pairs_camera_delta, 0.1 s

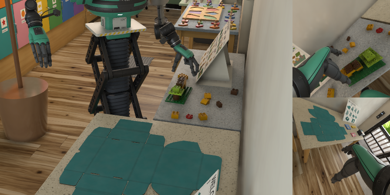R -422 -159 1631, -1 90 44, 44 40 -81, 96, tips 15 -12 123, 21 106 124, 4 106 125, -13 107 122, -28 104 102. L 188 -129 1935, -2 91 42, -92 -19 36, 96, tips 16 10 124, 23 -100 126, 6 -103 125, -10 -40 66, -21 -39 60. Base. Camera 843, 2 -90 -44

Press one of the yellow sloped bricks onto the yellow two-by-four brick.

R: position x=+0 y=+0 z=+0 | L: position x=+18 y=-3 z=-11 rotation rx=-0.2 ry=+13.1 rz=+6.4 grip=-22 thumb thumb_x=+0 thumb_y=-14 thumb_z=+1 index index_x=+0 index_y=+8 index_z=-1 middle middle_x=+0 middle_y=+12 middle_z=+0 little little_x=+0 little_y=+0 little_z=+0 | base forward=+0 left=+0 turn_left=+0.0
